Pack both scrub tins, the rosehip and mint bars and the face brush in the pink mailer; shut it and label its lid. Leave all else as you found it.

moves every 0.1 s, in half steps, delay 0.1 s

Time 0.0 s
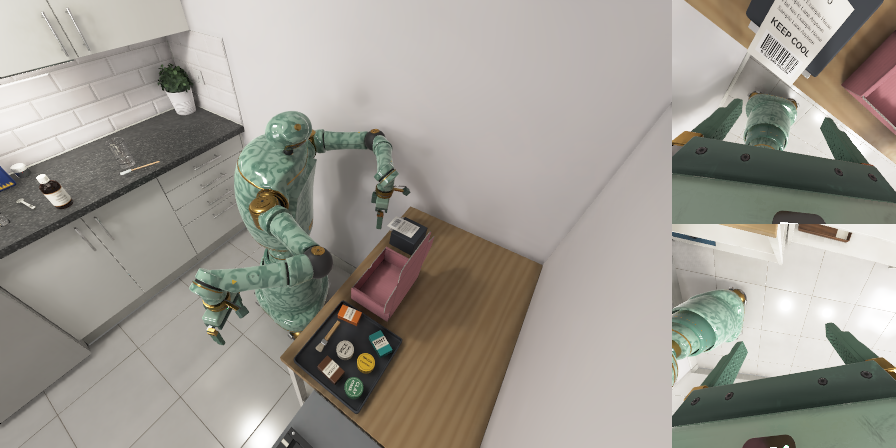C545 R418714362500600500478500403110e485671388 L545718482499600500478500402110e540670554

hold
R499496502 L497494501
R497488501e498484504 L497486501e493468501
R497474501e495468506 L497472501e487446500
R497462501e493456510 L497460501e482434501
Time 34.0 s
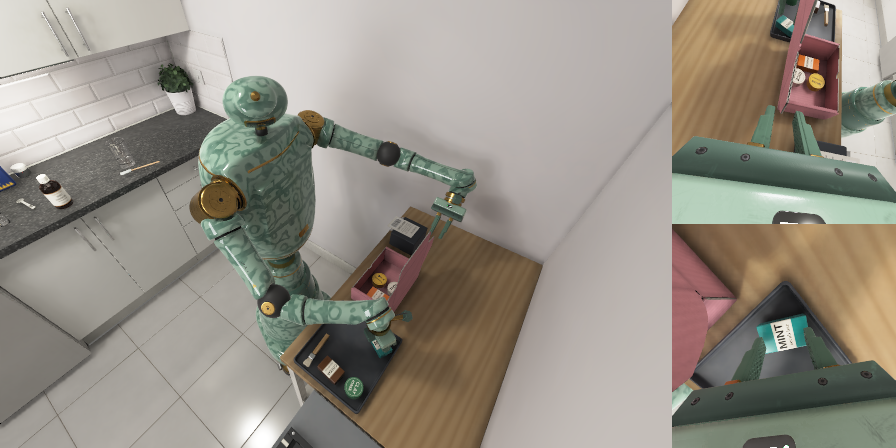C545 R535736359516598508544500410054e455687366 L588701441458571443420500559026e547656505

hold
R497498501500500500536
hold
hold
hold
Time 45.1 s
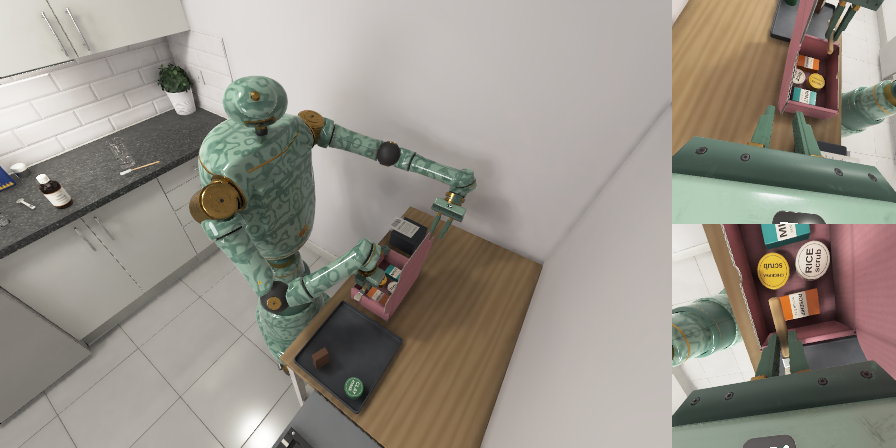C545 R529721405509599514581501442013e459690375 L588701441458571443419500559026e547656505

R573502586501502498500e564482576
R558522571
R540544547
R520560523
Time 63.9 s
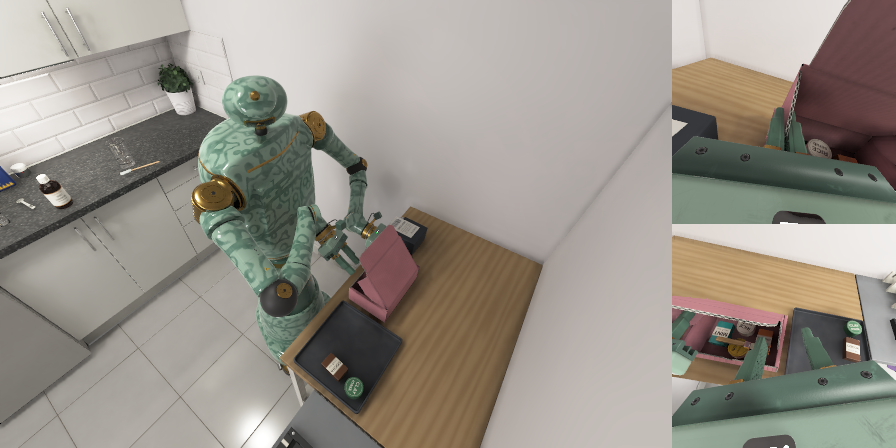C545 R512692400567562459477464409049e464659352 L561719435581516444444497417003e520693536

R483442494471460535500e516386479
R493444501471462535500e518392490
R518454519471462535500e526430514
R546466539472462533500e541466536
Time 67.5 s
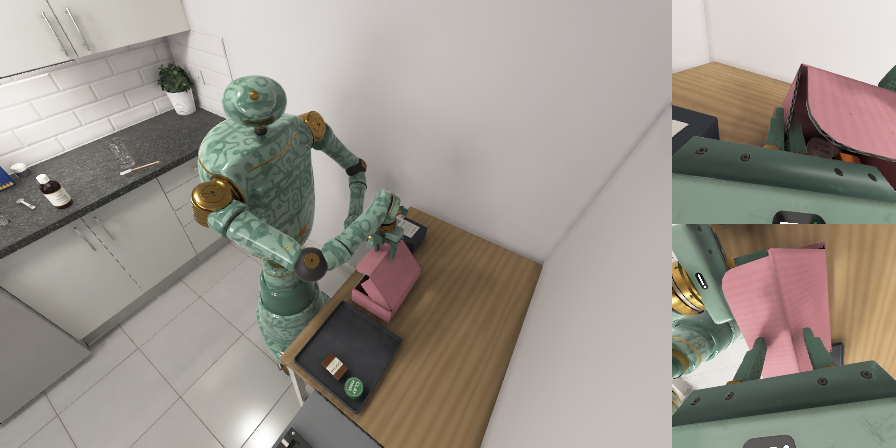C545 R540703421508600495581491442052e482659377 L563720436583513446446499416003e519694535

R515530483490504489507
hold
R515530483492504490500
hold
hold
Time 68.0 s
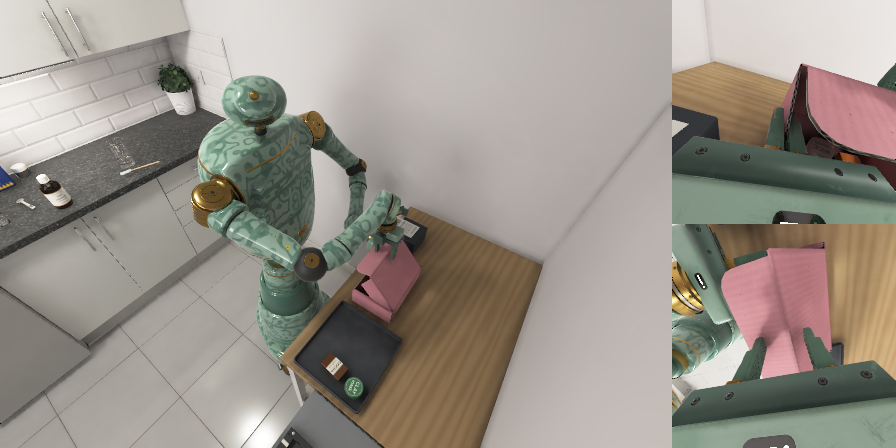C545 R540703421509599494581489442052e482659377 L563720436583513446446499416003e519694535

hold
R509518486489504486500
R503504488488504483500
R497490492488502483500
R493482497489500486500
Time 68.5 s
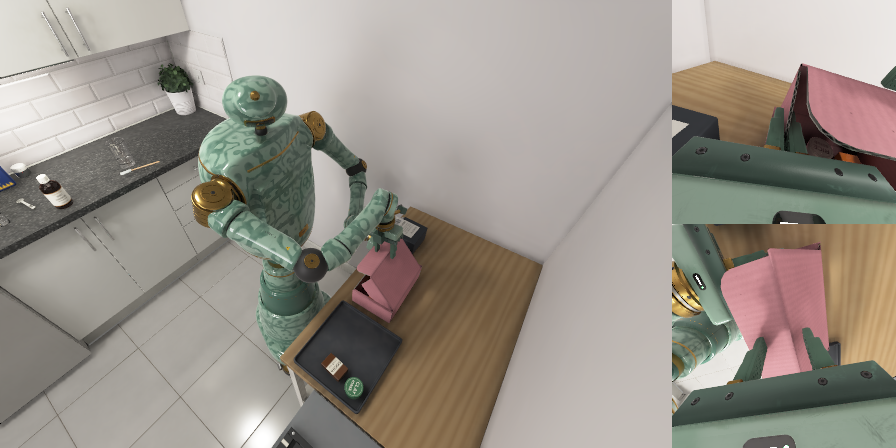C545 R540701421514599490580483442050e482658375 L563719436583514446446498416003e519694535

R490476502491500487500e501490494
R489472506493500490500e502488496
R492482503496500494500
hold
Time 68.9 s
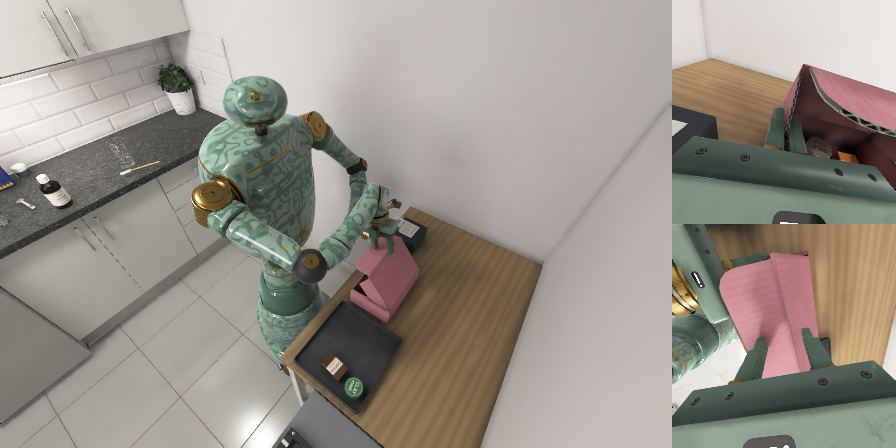C545 R538696421522596485578473444049e482656374 L561719435581515444444497417003e520693536

R498500499
hold
L500498500499500502510
hold
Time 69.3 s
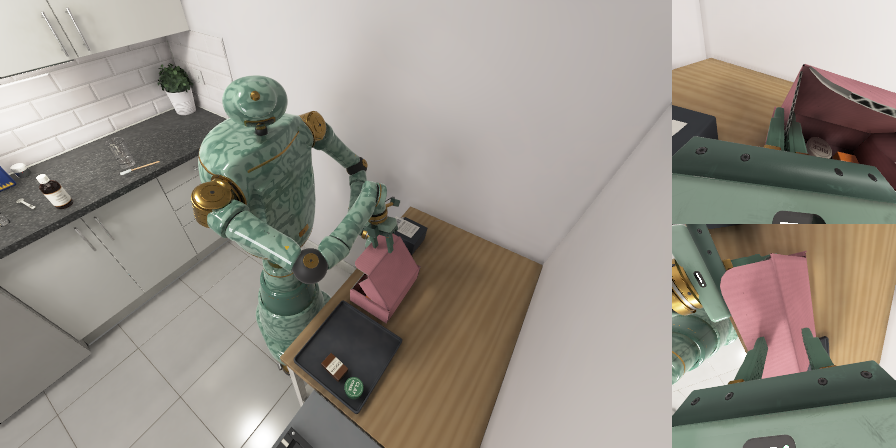C545 R538696421523596484578473444049e482656373 L561719435581516444444497417012e520693536

hold
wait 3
L497502501
L493508506499500497500
L489514510498500495500
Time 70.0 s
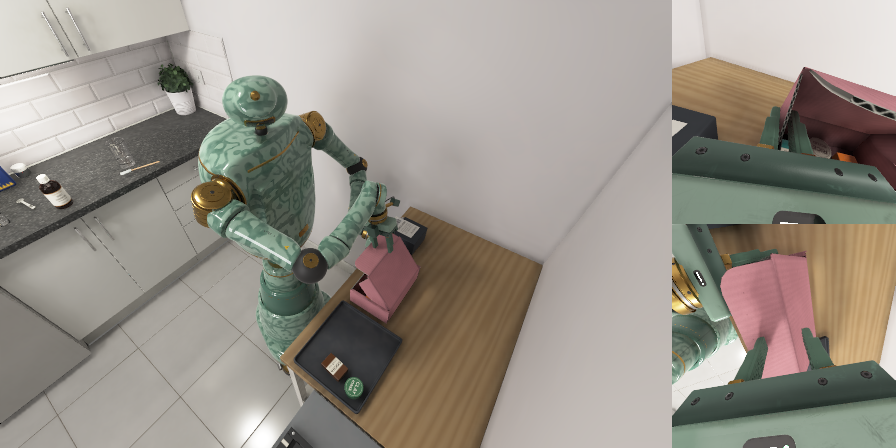C545 R538696421522596484578473444049e482656373 L561719436581516444444497417013e519693536

L486518511498500495500
L487516509498500495500
L491510505
hold
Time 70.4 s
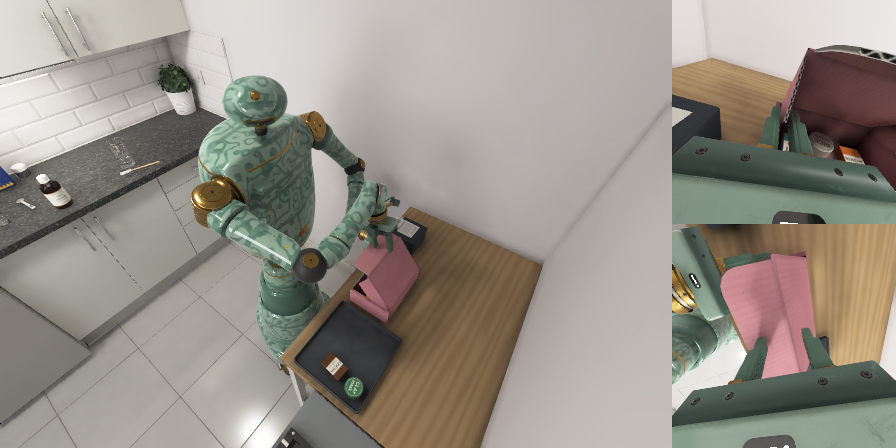C545 R538696421522596484578473444049e482656373 L559722438582512444444498417013e517694537

hold
L499500502500502500497
hold
L498498499498500499497
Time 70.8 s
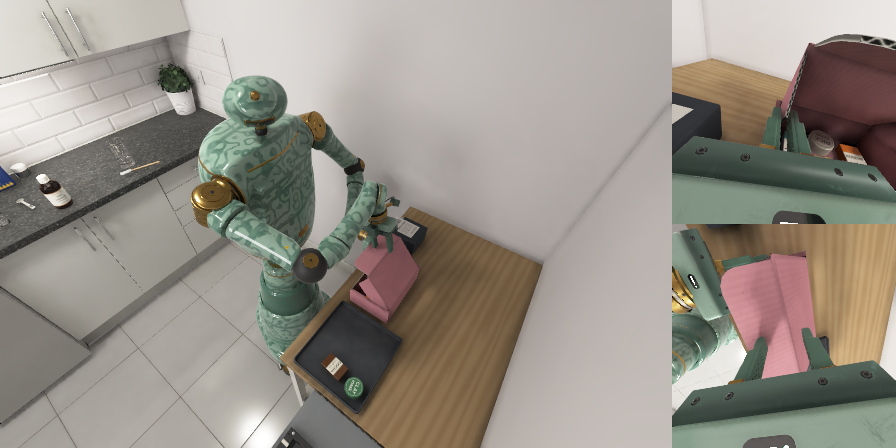C545 R538696421522596484578473444049e482656373 L559723438581512443443498418010e517694538

hold
L498498499500500500497
hold
hold
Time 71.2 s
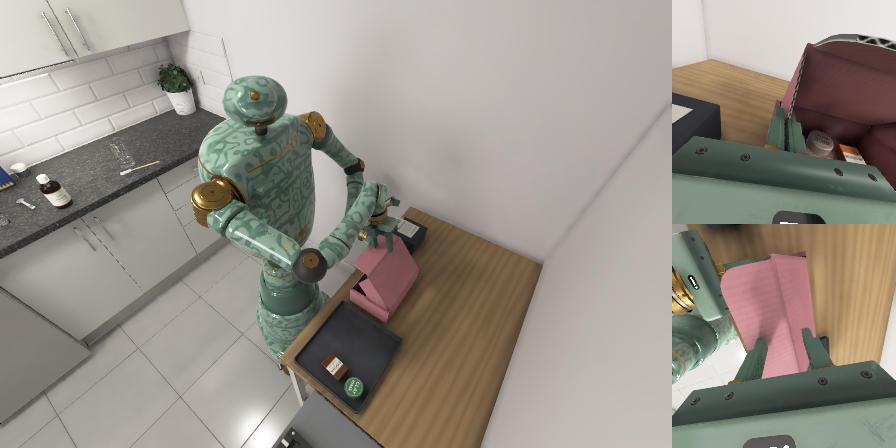C545 R538696421522596485578473444049e482656373 L558722438582511443443498418002e517694538

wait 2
L500500500499500502506
R500506500
R499516502
R500524500
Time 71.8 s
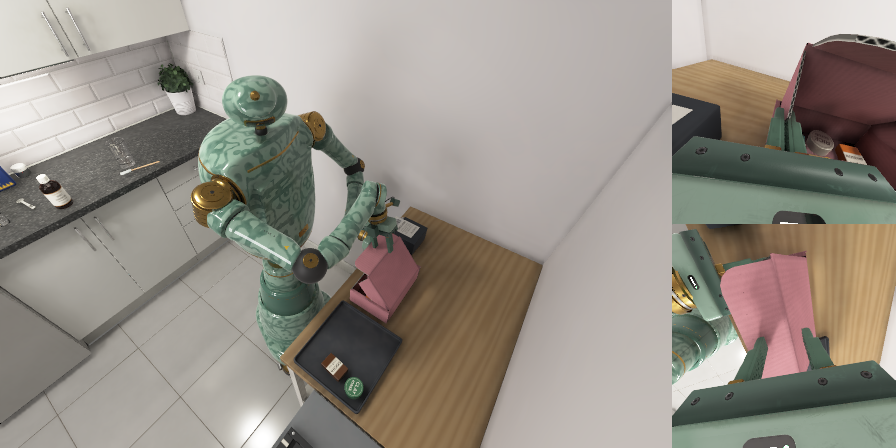C545 R538697421522596485578473444049e482657374 L558722438582511443443498418002e517694537

R501526498498502499500
R503524497
R506524496499500502500
R507522494501500503500
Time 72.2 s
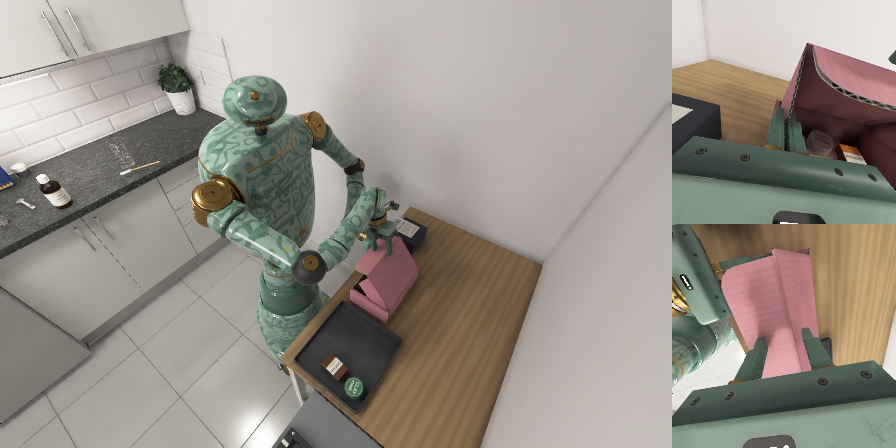C545 R538701421522596484578473443049e481660374 L558722438582511443443498418002e517694537

R510520493501500503500
R510520492503500503500
R510518492503500503500
R510514492503500503500
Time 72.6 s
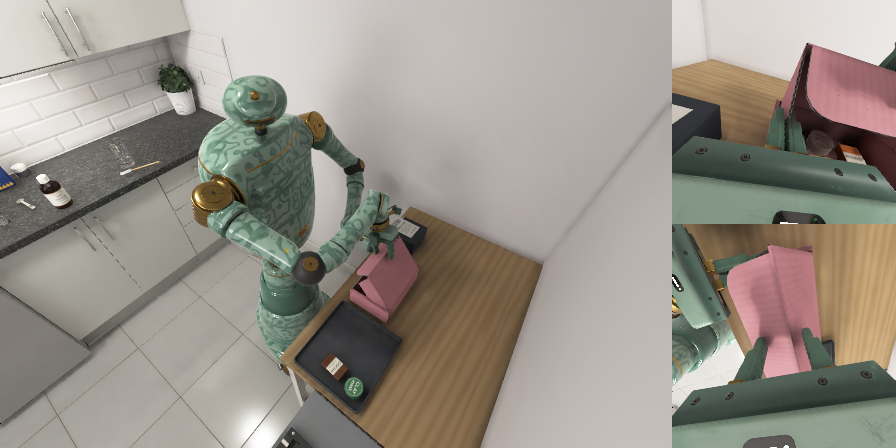C545 R540705420519597486579477443049e480662375 L558722438582511443443498418002e517694537

R510512492503500503500
R510510492503500503500
R507508494
R504504495
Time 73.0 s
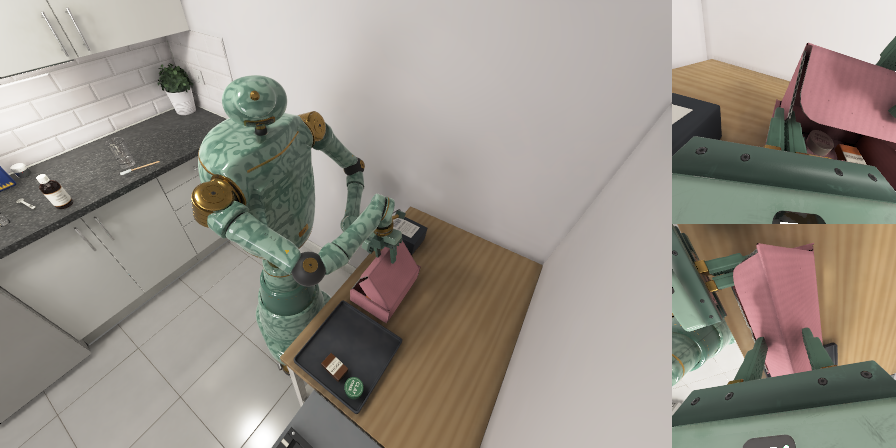C545 R541707418516598489580481443050e480663376 L558722438582512444443498418003e517694537

R503504497
hold
hold
R501502498500500500484
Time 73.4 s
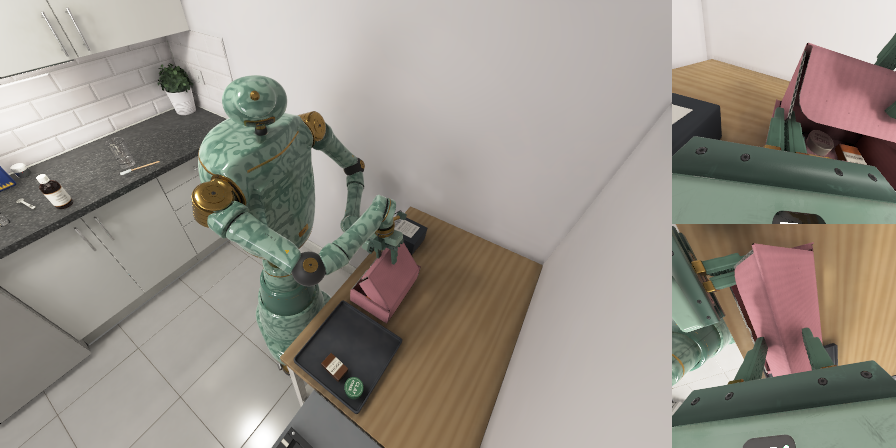C545 R542707418516598489580481443050e480663376 L558722438582511444443498418002e517694537

hold
L499500502498500499506
R502500501498500499497
hold
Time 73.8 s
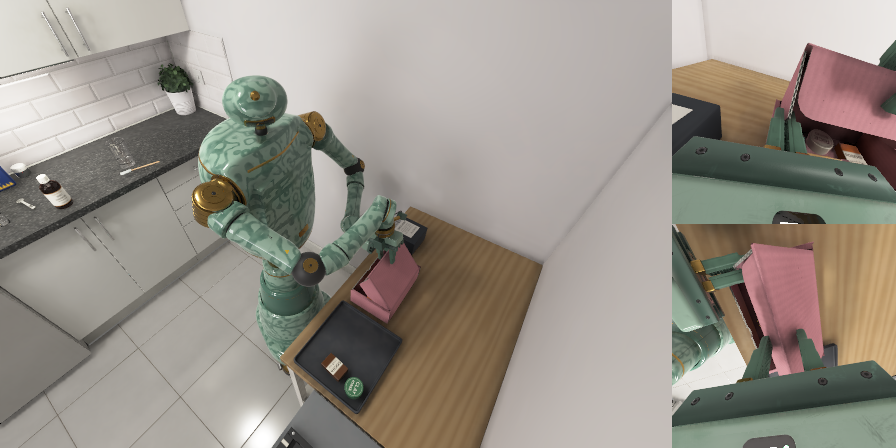C545 R542707418516598489580481443035e480663376 L558722438582511444443498418003e517694537

R500500500
hold
hold
L498498499499500502520
R500500500
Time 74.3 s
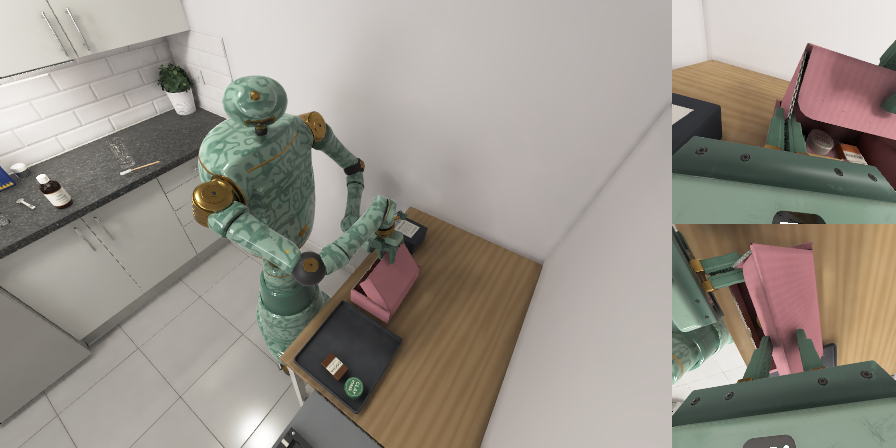C545 R542707418516598488580480443034e481663376 L559722438582511444444498417003e517694537

hold
hold
L489498510
L469498523
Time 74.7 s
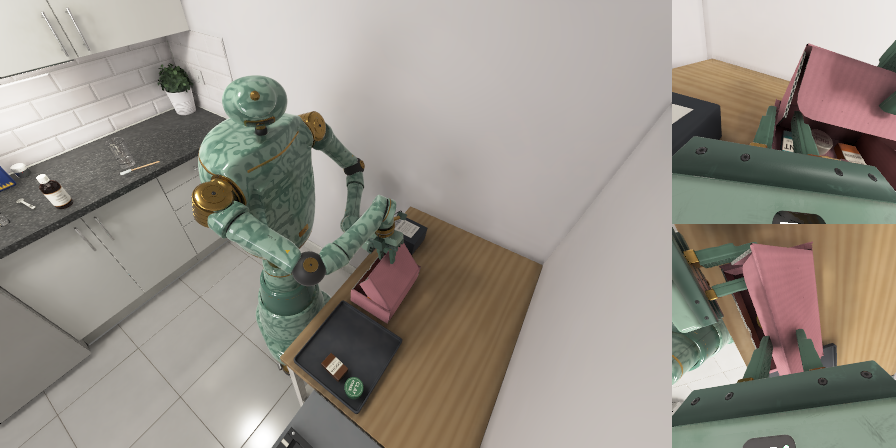C545 R542707418516598488580480443034e481663376 L558722438582512444444497417023e517694538

L452496542
L446494554e481492551
R497504503497500497500 L466492570503500497500e492476560
R493510506493500490500 L499492583511500494500e504456568
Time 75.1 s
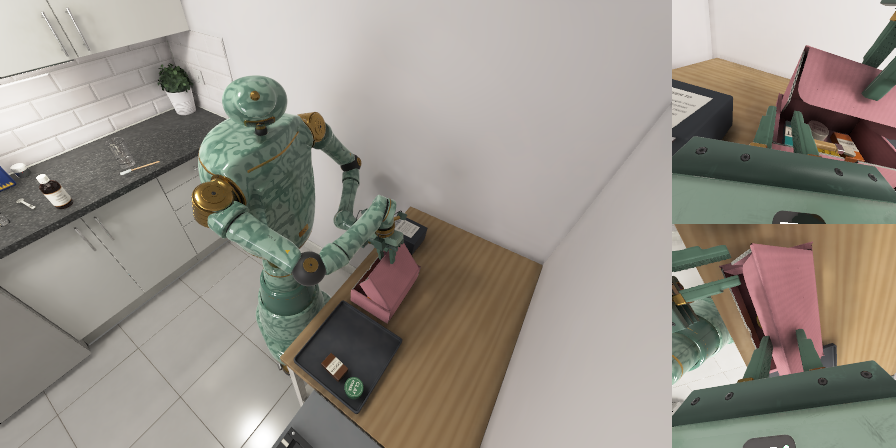C545 R542707418516598488580480443034e481663376 L549722447582512443443498418023e513692548

R488518508488500483500 L515492577527498490500
R484526510484502477500 L507494552542498486500
R483532512481500474500 L493498530552498482500
R482536511480500471500e483538508 L488498521557498482500
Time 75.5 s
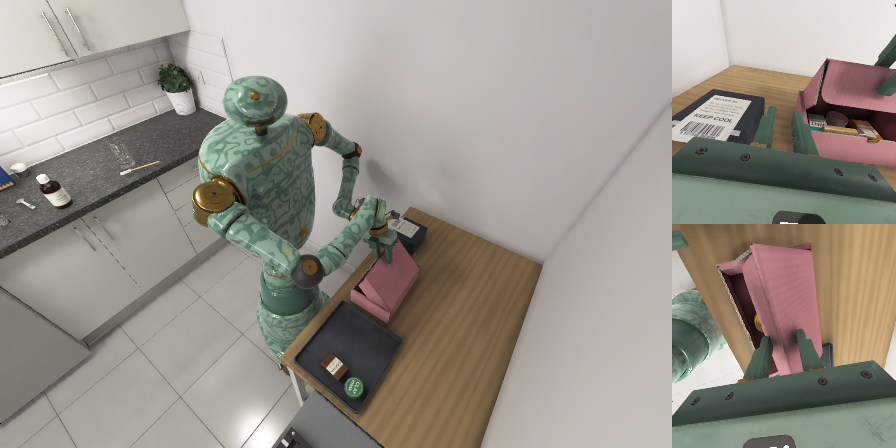C545 R540711420529593479575464445034e478667375 L550720461583518447444521419023e514685557

R485538509480500471500 L491498520554496483500
R485538509479500473500 L493498519547498484500e505500494
R489536506481500474500 L493500515536498488500e505500494
R491534505482500476500 L495498511526498492500
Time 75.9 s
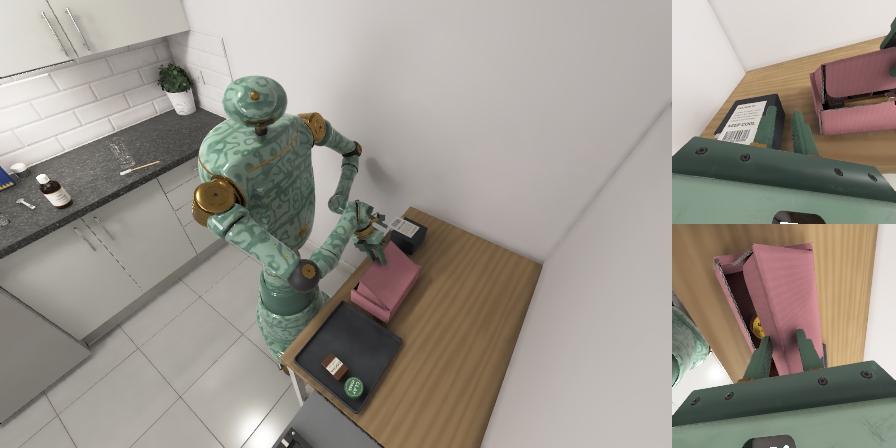C545 R537718422547581466566442452034e475674378 L548720465586525456450555433023e515685556

R494524504486500483500 L496498505515498496500
R497512503
R499504502499500497500
L499500502500500500500
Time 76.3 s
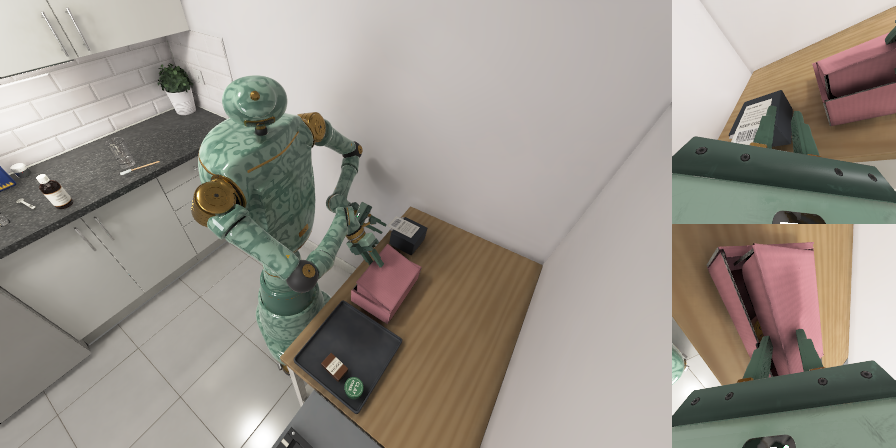C545 R536722422555573460559432457034e474677380 L547720466587527460452562438023e515685556

hold
hold
R492506498508500510515 L498498504511500496500
R484512497515500520500 L497498512524500491500
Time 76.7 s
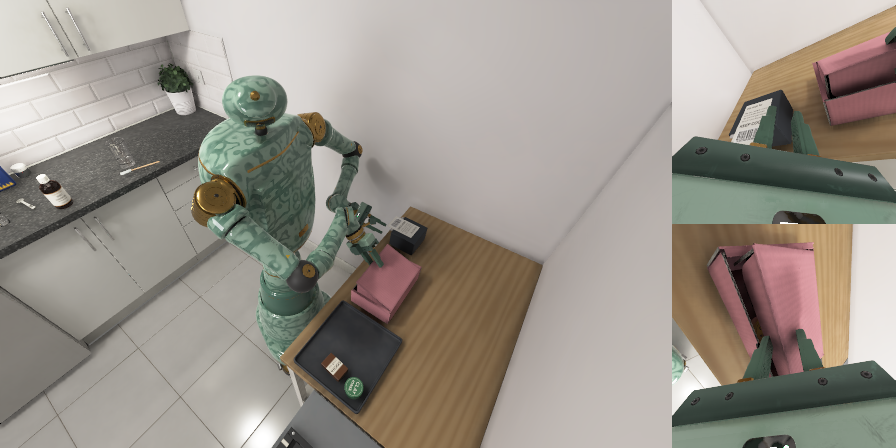C545 R536723423555573460559432457034e474677379 L547720466587527460452563439023e515685556

R484512497519502526500 L495500520538498489500
R488512501522502530500 L496502527546498486500
R494510504523500531500 L503506537550498483500
R494510504524500533500 L510510546552498482500e504492506
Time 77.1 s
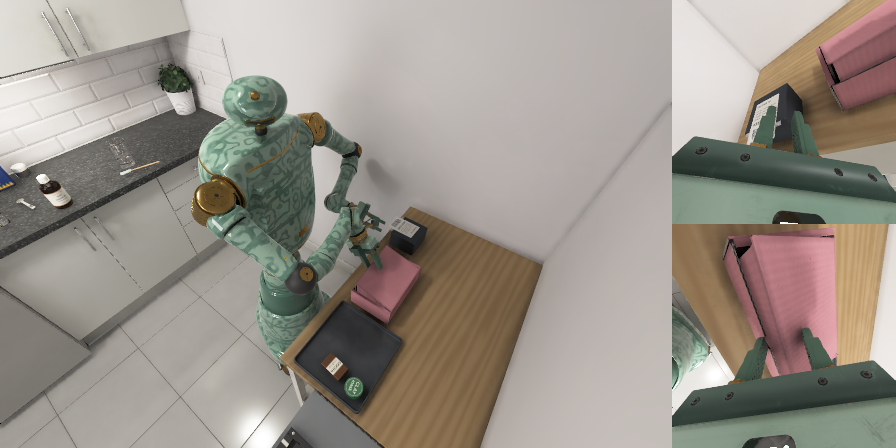C545 R533725423539588471571452448049e473676377 L546720471590530468459582459023e514686556

R496508505522500532500 L515514553551498484500e507486510
R497508503523500531500 L520516558551498484500e507484514
R497506503523500531500 L523518561550498483500
R497506501522500530500 L523518559547498484500
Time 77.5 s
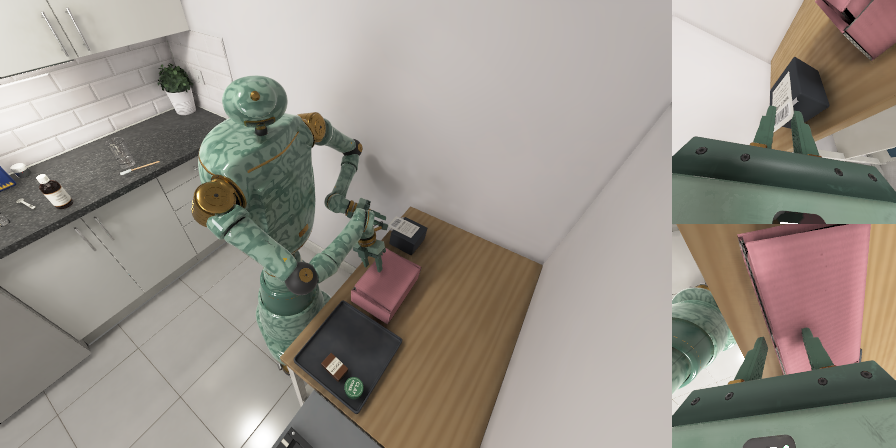C545 R532727423518598487579478442049e475674376 L550723483594528480470595493023e515682559

R499502502516500523500 L519514549536498488500
R499502502511500514500 L515512535526498492500
R500502500507500508500 L507506519513498495500
hold
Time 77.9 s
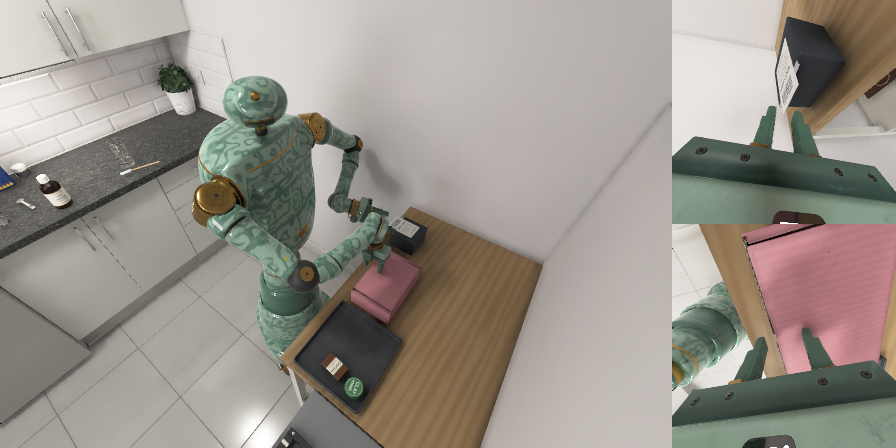C545 R532727423503600498581497441049e476673377 L554726492596524488478596516023e515680561

hold
hold
R500504500
R500508500
R498514499498500499500
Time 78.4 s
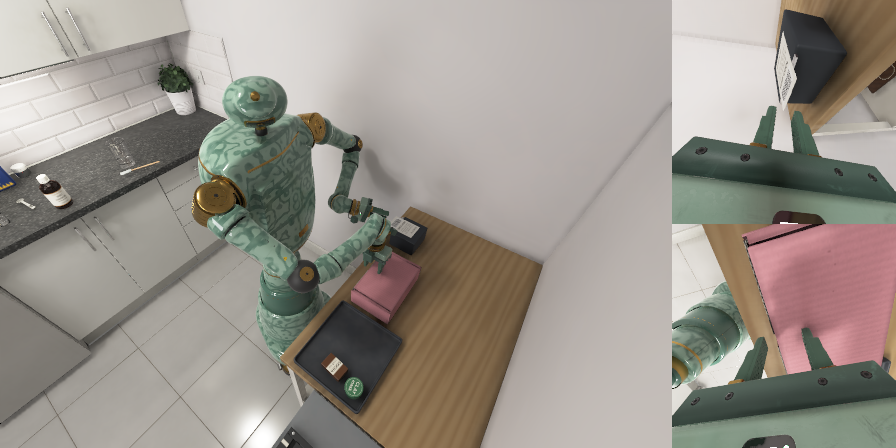C545 R532727423502600499581498441049e476674377 L554726492596523488479596516023e515681561

R498514499
R498514499
R500514500
R500500500
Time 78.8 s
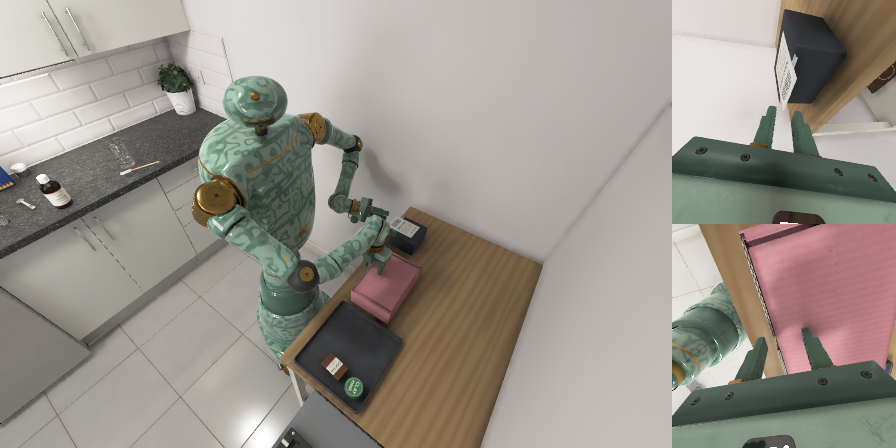C545 R532729423503600498581497441049e475674378 L554726492596523488479596516023e515681561

hold
hold
R498500499
hold
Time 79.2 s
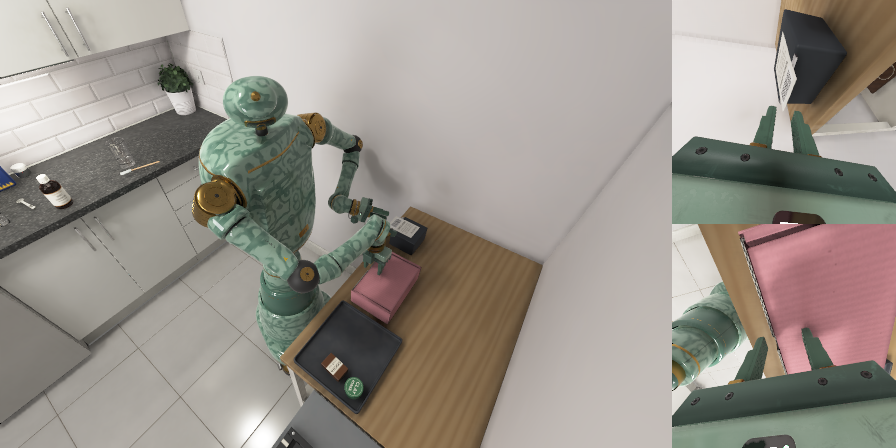C545 R532729423502600498581497441049e475674378 L554726492596524488479596516023e515681561

hold
R499478497500500500479 L509506491500500500507
R501458489 L517510482
R509454462 L522508477
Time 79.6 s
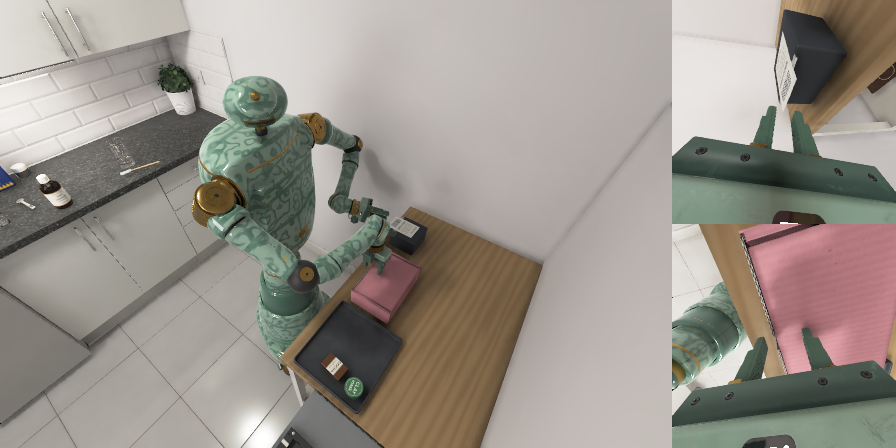C545 R532726423502600498581497441032e476672376 L555727491596523488479596516030e516682560

R515462430 L523502478
R519472412 L522498481
R519480405 L518496484
R519486407 L509496491
